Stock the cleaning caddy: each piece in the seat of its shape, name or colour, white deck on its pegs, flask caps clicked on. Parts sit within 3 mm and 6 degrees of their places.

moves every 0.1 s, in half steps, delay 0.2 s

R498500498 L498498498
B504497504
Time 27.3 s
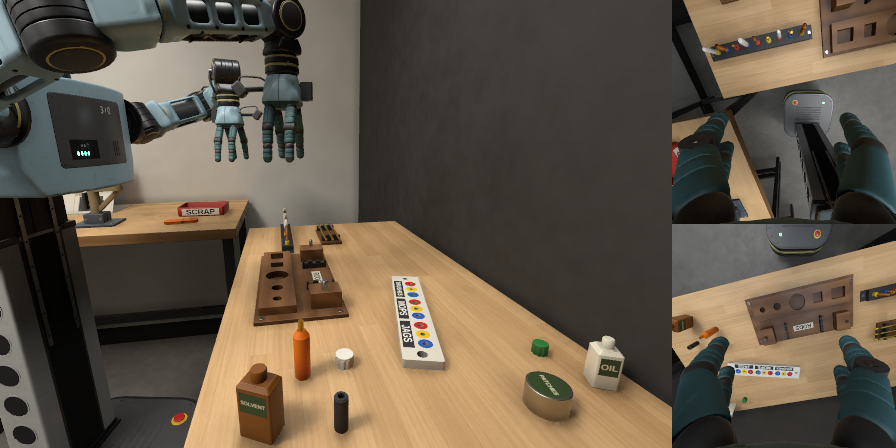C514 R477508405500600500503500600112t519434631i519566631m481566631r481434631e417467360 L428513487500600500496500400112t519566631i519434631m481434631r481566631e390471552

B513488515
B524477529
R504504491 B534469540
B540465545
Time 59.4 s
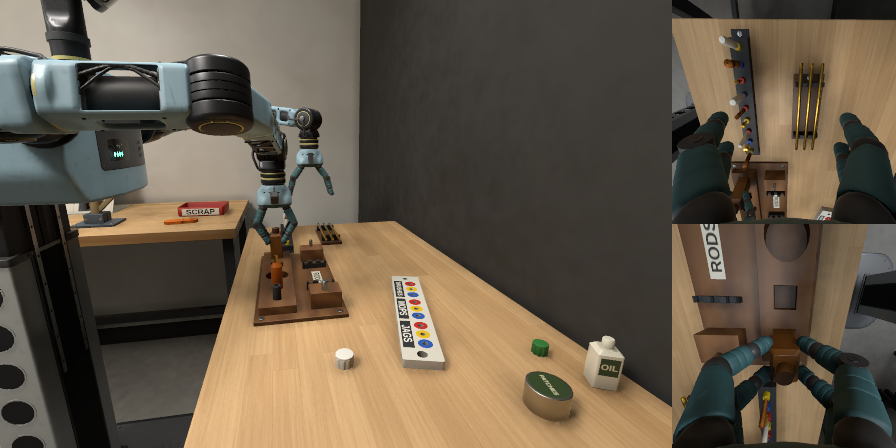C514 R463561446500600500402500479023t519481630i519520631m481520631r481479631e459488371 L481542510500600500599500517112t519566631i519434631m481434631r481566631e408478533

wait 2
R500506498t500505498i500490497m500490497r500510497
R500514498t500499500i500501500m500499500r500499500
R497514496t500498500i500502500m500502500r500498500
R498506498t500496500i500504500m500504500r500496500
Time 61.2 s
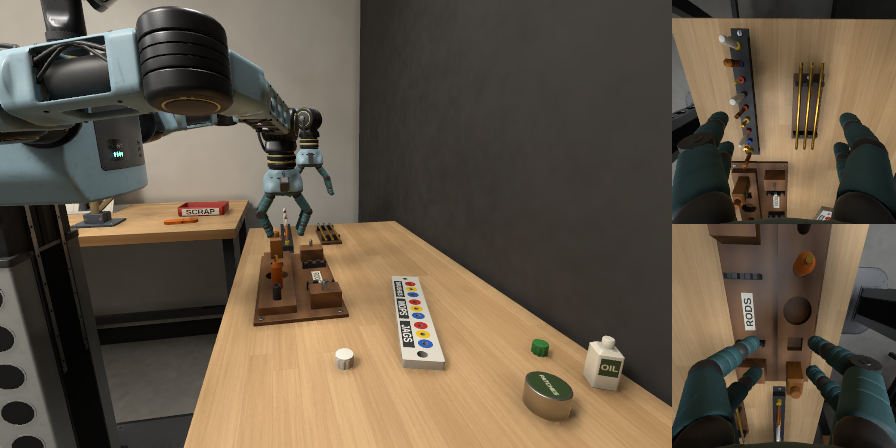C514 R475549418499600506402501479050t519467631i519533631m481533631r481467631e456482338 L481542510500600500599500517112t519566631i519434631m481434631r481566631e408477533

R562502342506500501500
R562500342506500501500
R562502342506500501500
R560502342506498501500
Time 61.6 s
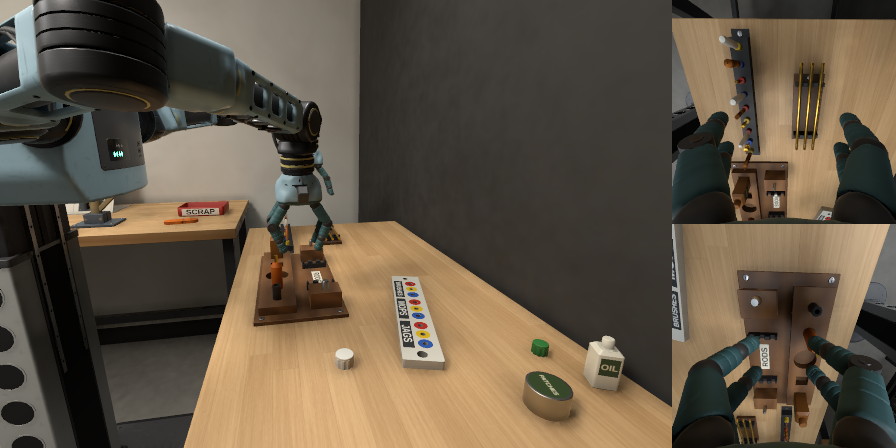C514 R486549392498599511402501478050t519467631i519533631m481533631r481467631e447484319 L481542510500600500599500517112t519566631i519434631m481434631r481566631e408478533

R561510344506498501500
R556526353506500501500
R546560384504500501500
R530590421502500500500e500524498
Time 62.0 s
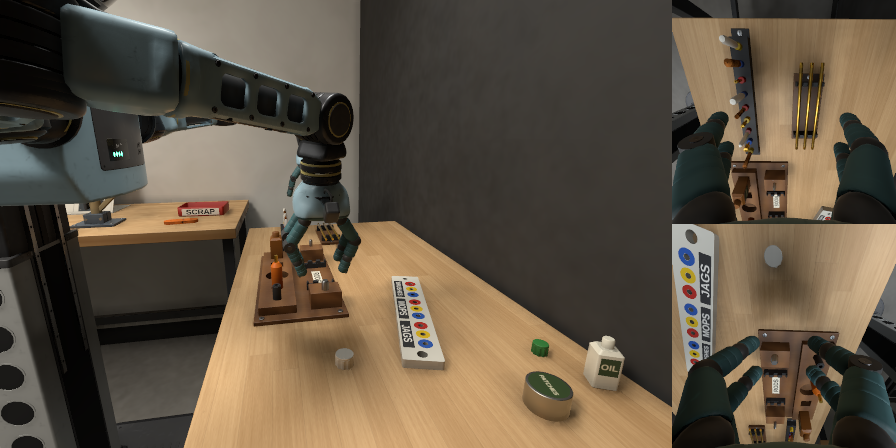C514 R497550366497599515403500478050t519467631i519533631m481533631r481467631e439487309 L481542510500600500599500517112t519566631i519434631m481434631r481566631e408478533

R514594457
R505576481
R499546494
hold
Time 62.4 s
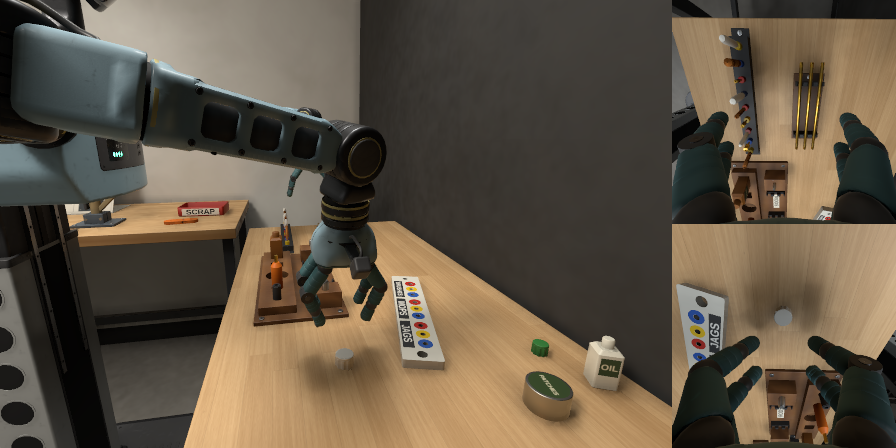C514 R502564353496598517403500478050t519467631i519533631m481533631r481467631e438491309 L481542510500600500599500517112t519566631i519434631m481434631r481566631e408478533

hold
hold
hold
hold
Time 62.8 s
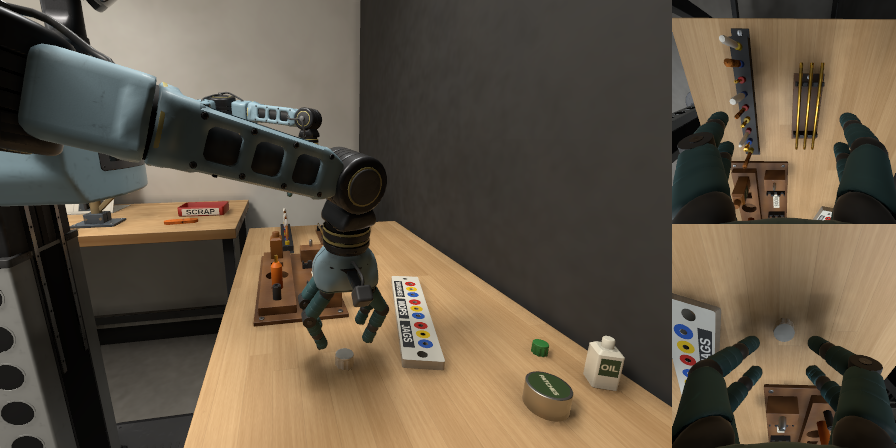C514 R502568353497599517403501478050t519467631i519533631m481533631r481467631e439492309 L481542510500600500599500517112t519566631i519434631m481434631r481566631e408478533

hold
hold
R496498503
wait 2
R498498500
hold
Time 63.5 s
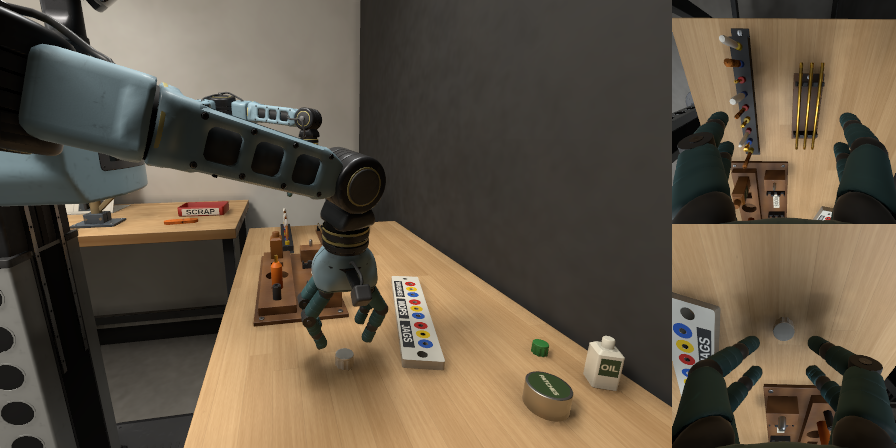C514 R502568353497599517403501478050t519467631i519533631m481533631r481467631e439492309 L481542510500600500599500517112t519566631i519434631m481434631r481566631e408478533

hold
R498512500t500505500i500495500m500495500r500505500
R498524498
R498534498t500506500i500495500m500495500r500505500
R500532498t500506500i500495500m500495500r500505500
R498526498t500506500i500495500m500495500r500505500
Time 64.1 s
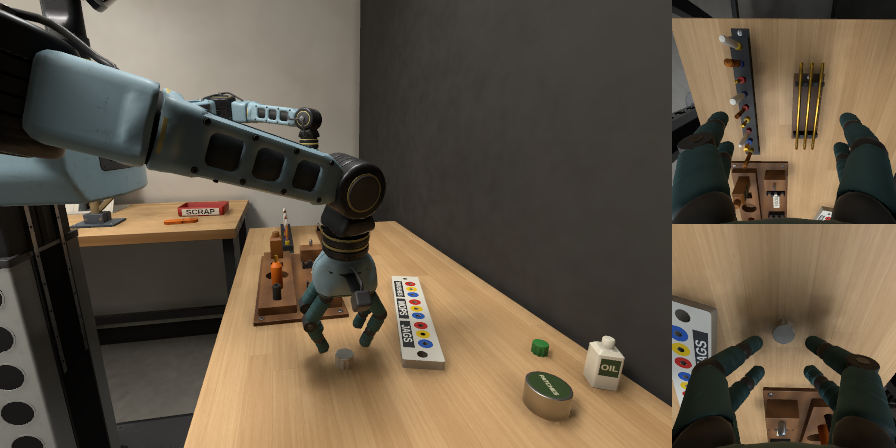C514 R502571353497599517403500478041t519472631i519529631m481529631r481471631e439493310 L481542510500600500599500517112t519566631i519434631m481434631r481566631e408478533

R498516500t500506500i500495500m500495500r500505500
R498508500t500506500i500495500m500495500r500505500
Rt500506500i500495500m500495500r500505500
R498500500t500506500i500495500m500495500r500505500
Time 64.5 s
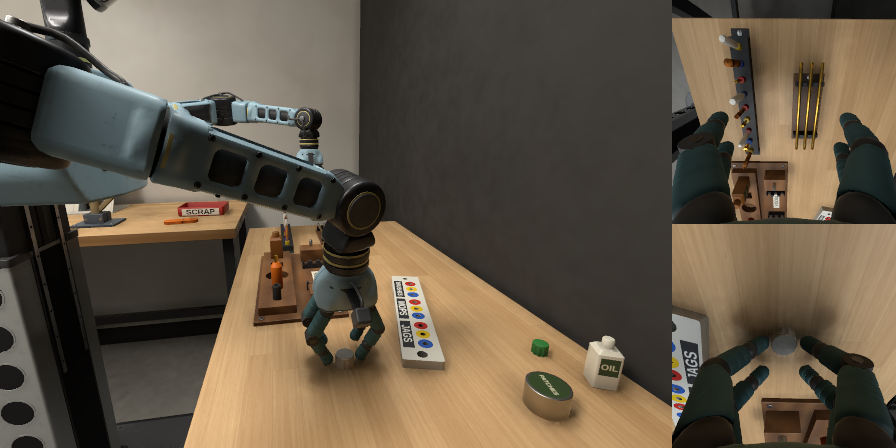C514 R502575353497599517403500478028t519479631i519523631m481524631r481476631e440494310 L481542510500600500599500517112t519566631i519434631m481434631r481566631e408478533

Ri500498500m500495500r500505500
Rt500500499i500500499m500495500r500505500
Ri500500499m500495500r500505500
Rm500495500r500505500
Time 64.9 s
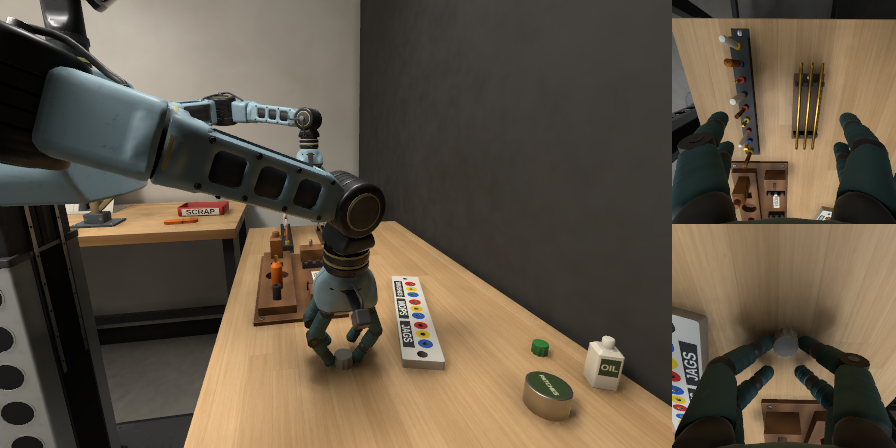C514 R502575353497599517403501478024t519482632i519523632m481518631r481482631e440494311 L481542510500600500599500517112t519566631i519434631m481434631r481566631e408478533

Rm500495500r500505500
Rm500495500r500505500
Ri500501500m500495500r500505500
Rm500495500r500505500
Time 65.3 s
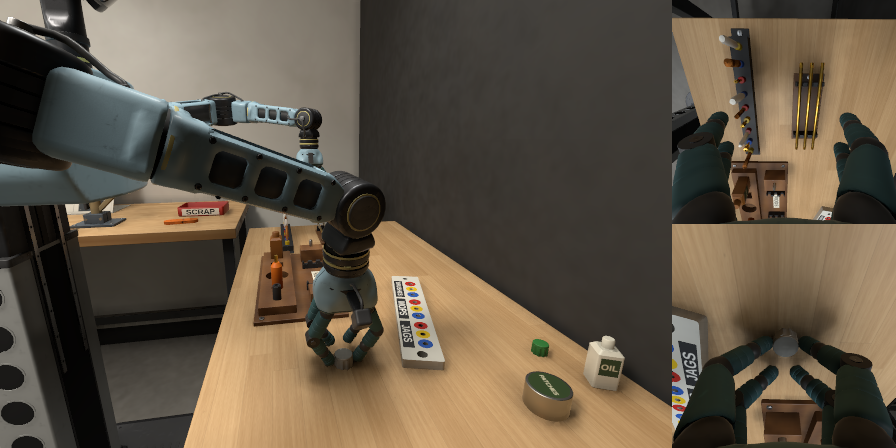C514 R502575353497599517403501478026t519481631i519523631m481513631r481487631e440494311 L481542510500600500599500517112t519566631i519434631m481434631r481566631e408478533

Rm500495500r500505500
Rm500495500r500505500
Rm500497500r500503500
Rt500504499i500494499m500495498r500505498
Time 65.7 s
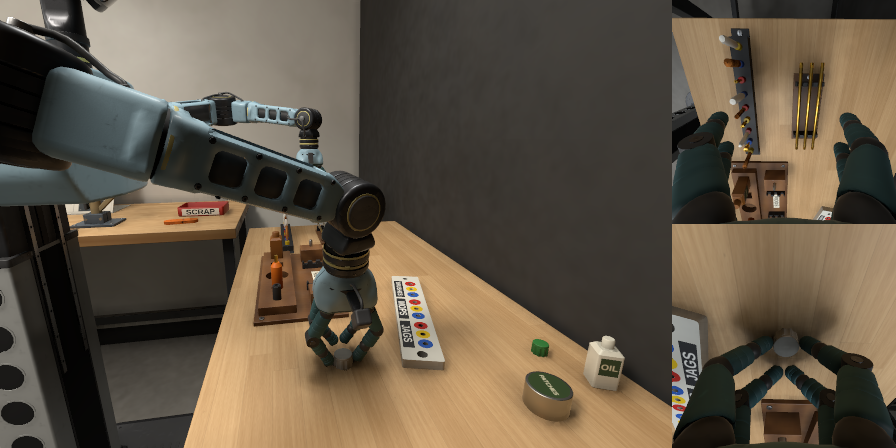C514 R502575353497599517403501478026t519481631i519524631m481507631r481493631e440494311 L481542510500600500599500517112t519566631i519434631m481434631r481566631e408478533

Rt500504500i500496500m500497499r500503499
R498496500t500502501i500499501m500497500r500503500
R498492500t500502500i500495499m500494498r500506498
R498478500t500506497i500489496m500488494r500511494
R498458500t500508496i500484495m500484492r500515492
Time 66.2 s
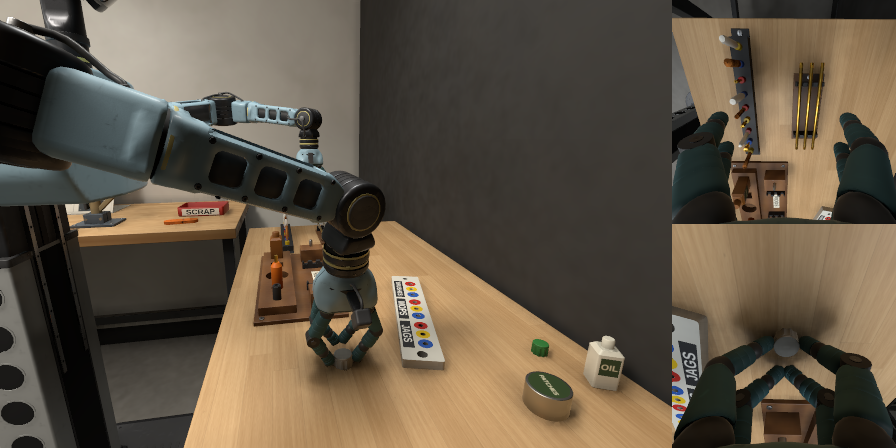C514 R502575353497599517403501478025t519483632i519523632m481507632r481493632e440494310 L481542510500600500599500517112t519566631i519434631m481434631r481566631e408478533

R498424500i500486495m500485492
R495394505t500509497i500485495m500484492r500516492
R485380531502500502500
R471386562
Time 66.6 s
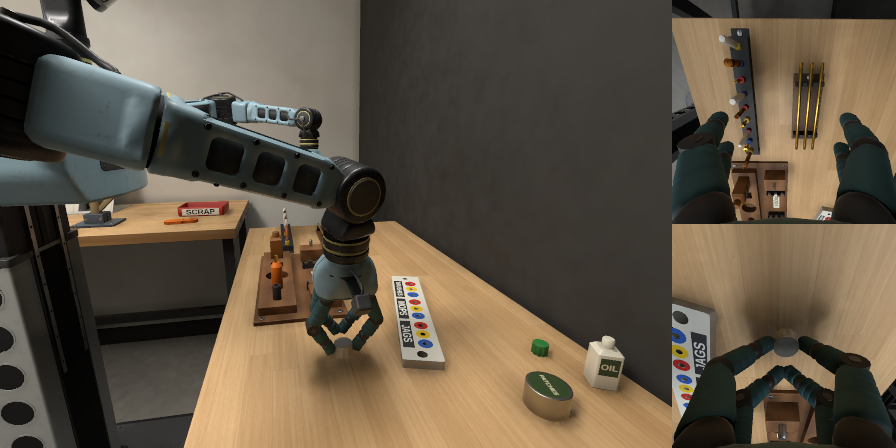C514 R502566353497599517403501478022t519483630i519521631m481505631r481494631e438491309 L481542510500600500599500517112t519566631i519434631m481434631r481566631e408478533

R458418601500502502500e515470516
R446454628e527476527
R441482645e538482540
R438496650500502502500
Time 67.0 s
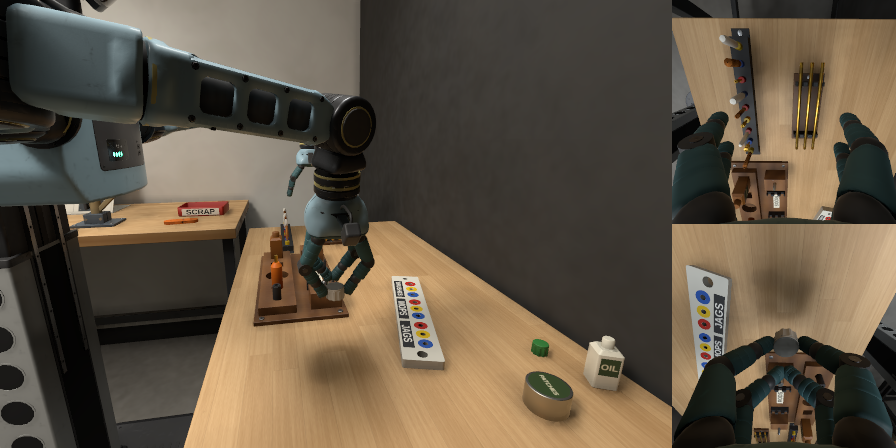C514 R498549364497598517402501478021t519484630i519521631m481505631r481494631e439486310 L481542510500600500599500517112t519566631i519434631m481434631r481566631e408478533

R437500652
R435500652
R435500652502502500500
R435500652
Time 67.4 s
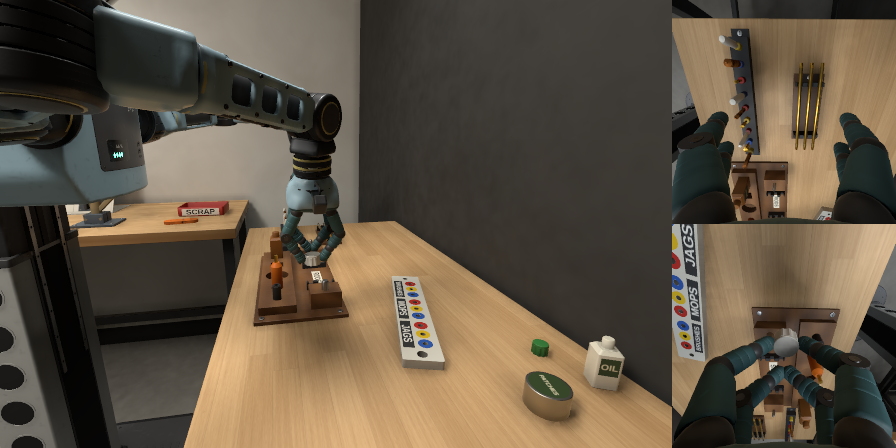C514 R488548389497599516402500480021t519484630i519521631m481505631r481494631e447484319 L481542510500600500599500517112t519566631i519434631m481434631r481566631e408478533

R437500652502504500500e552492606
R437500652e545488614
R437500652
R436500650502502500500
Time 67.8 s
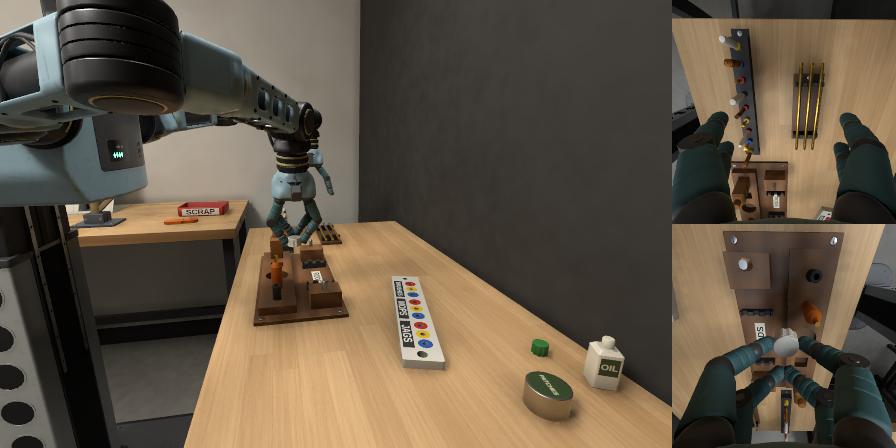C514 R477548414497599516402500481021t519484630i519521631m481505631r481494631e456482336 L481542510500600500599500517112t519566631i519434631m481434631r481566631e408477533

R439502643
R443506633502502500500
R456512602
R470518569
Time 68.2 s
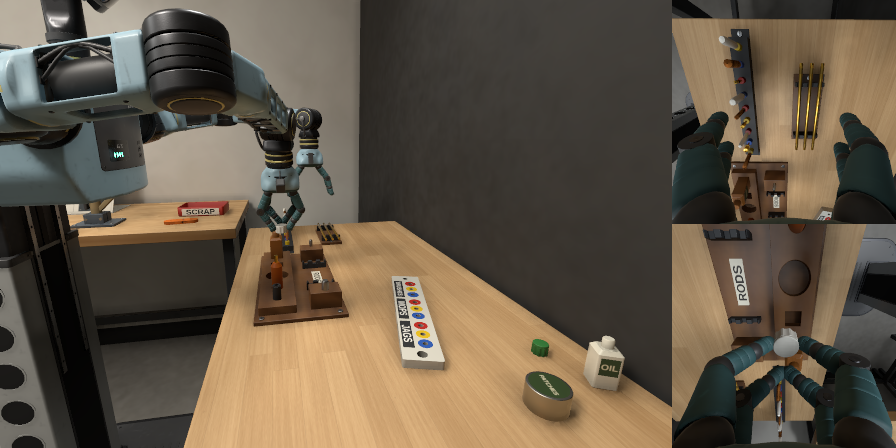C514 R466549442497599516402500482021t519484630i519521631m481505631r481494631e459482357 L481542510500600500599500517112t519566631i519434631m481434631r481566631e408478533

R484516534
hold
R496502501
hold
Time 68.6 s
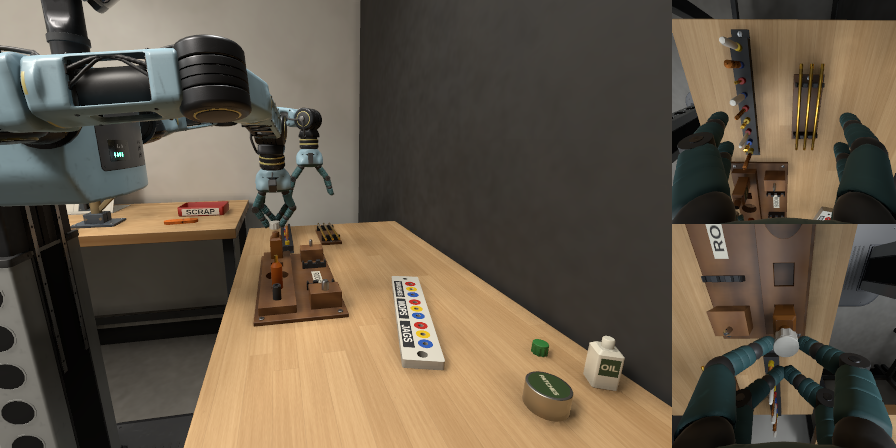C514 R462551451497599516402500483021t519484630i519521631m481505631r481494631e459484366 L481542510500600500599500517112t519566631i519434631m481434631r481566631e408478533

hold
hold
hold
hold
R499500496
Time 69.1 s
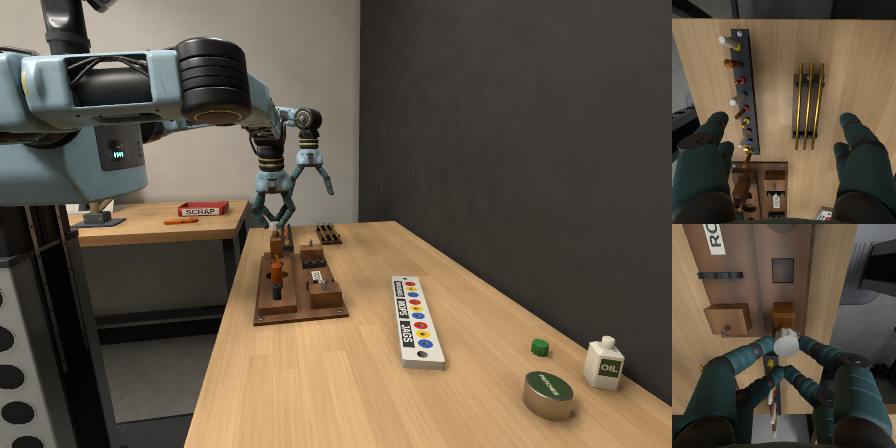C514 R462551451497599517402500483021t519484630i519521631m481505631r481494631e459484366 L481542510500600500599500517112t519566631i519434631m481434631r481566631e408478533

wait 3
R502500498
R502504498
R502508498
R499510496
R499510496
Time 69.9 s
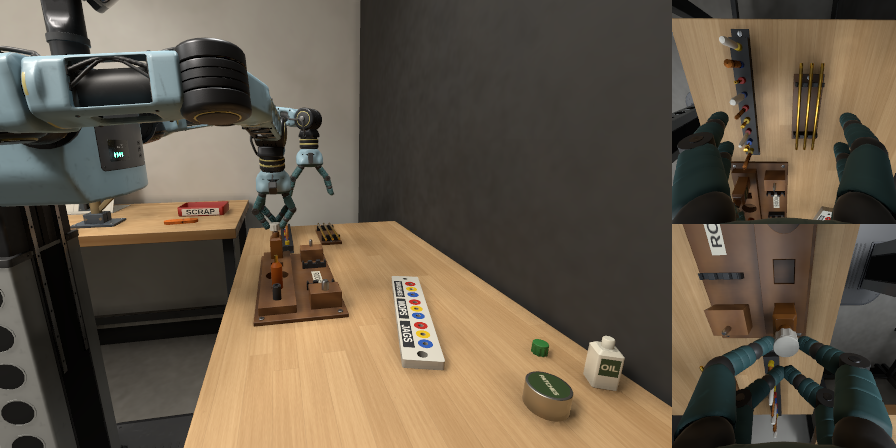C514 R463552451497599517402500483021t519484630i519521631m481505631r481494631e459484366 L481542510500600500599500517112t519566631i519434631m481434631r481566631e408478533

R500508498
hold
R498502498
hold
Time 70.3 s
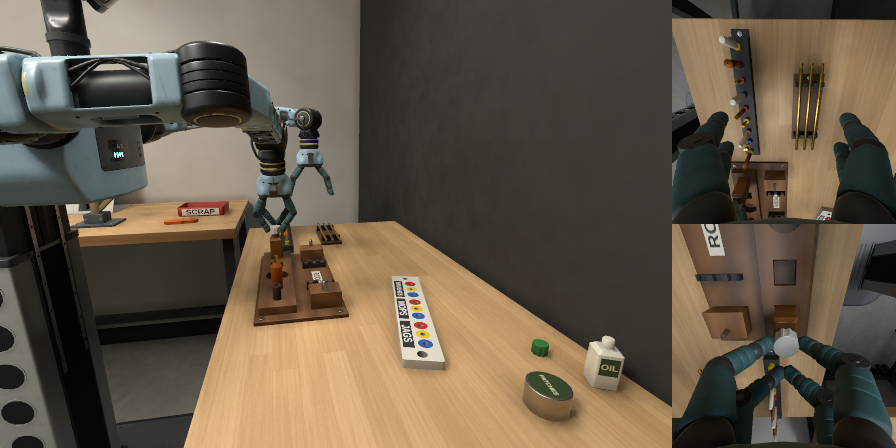C514 R463554450497599517402500483021t519484630i519521631m481505631r481494631e459485366 L481542510500600500599500517112t519566631i519434631m481434631r481566631e408478533

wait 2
R500504498t500504499i500493498m500492497r500508497
R500510498t500501500i500501500m500501500r500501500
R498512498t500498500i500502500m500502500r500498500
R498506498498500500500t500496500i500504500m500504500r500496500
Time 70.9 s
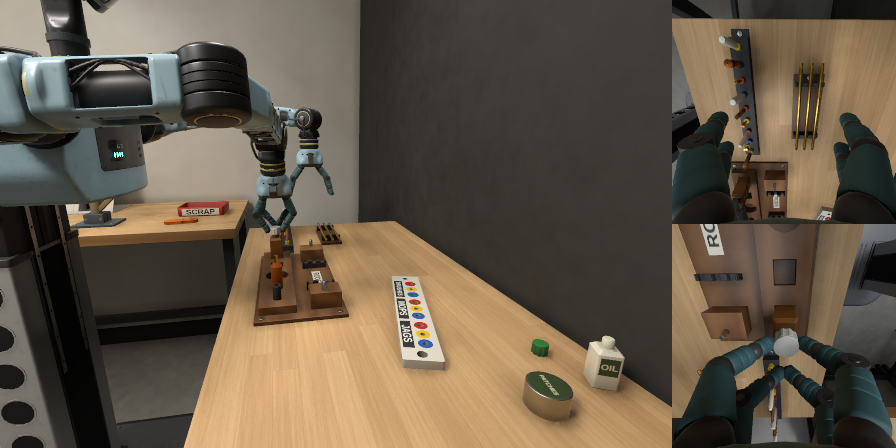C514 R463554450497599517402500483022t519483631i519521631m481506631r481494631e459485366 L481542510500600500599500517112t519566631i519434631m481434631r481566631e408478533

R496490499487500498500t500490500i500509500m500514499r500485499
R494474501475500497500t500490500m500517500r500483500
R494468503473500495500t500496500i500503500
R494472501477500496500t500501500i500497500m500508500
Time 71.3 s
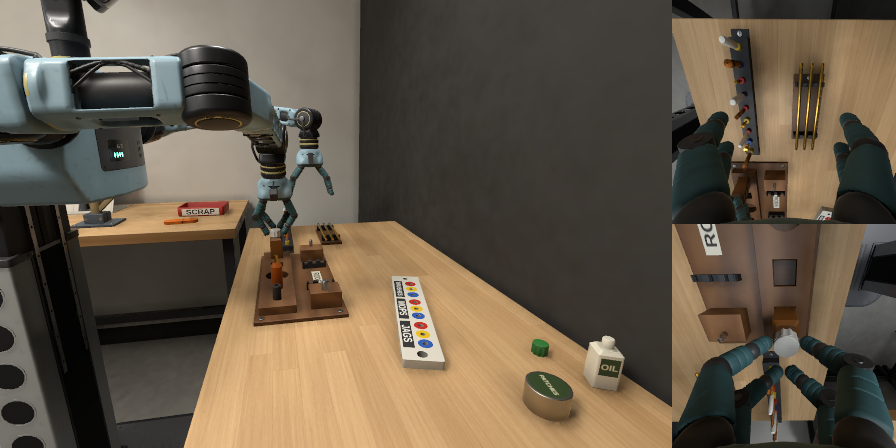C514 R463555450498599513402500483035t519477631i519527631m481513631r481486631e459484369 L481542510500600500599500517112t519566631i519434631m481434631r481566631e408478533

R496482499i500494500
R497492496494500499500
hold
R498498498
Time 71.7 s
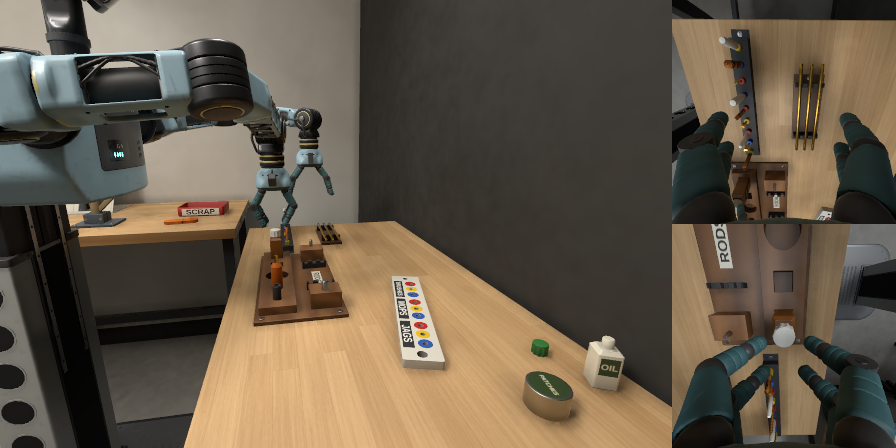C514 R462551451500600501402500483035t519475631i519526631m481524631r481476631e457482375 L481542510500600500599500517112t519566631i519434631m481434631r481566631e408478533

hold
hold
R498502498500500498500t500504500i500495500m500494499r500506499
R500506498
